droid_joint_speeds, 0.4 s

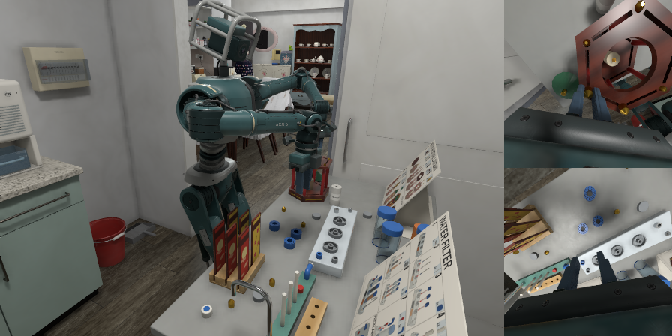R joints 102 58 -103 110 95 -85 70, 430 -260 1042, 0 0 -100, 32 95 0, 33. L joints 113 55 -123 121 -86 71 13, 383 232 1001, 0 0 -100, -75 -66 0, 16. Torso joints 465. Base. Camera 592 -1092 1436, -35 86 -37, 93 38 1

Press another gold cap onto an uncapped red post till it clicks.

[0.00, 0.00, 0.00, 0.00, 0.00, 0.00, 0.00, 0.70, -0.02, 0.00, -0.01, 0.00, -0.02, -0.02, 0.01, 1.00, 0.001, 0.000, 0.000, 0.000]
